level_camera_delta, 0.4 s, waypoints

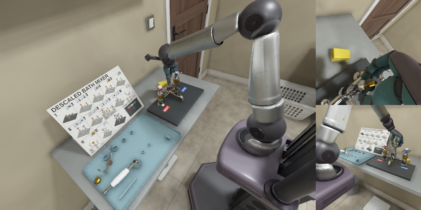R 21 510 743, -1 100 0, 20 1 98, 23, tips 15 27 124, 24 65 126, 6 65 125, -10 42 56, -22 41 51. Base. Camera 1504, -6 71 71, 100 9 0

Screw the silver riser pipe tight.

R500500500501511499510t500496500i500505500m501505500r500499500l501499501 B500500500
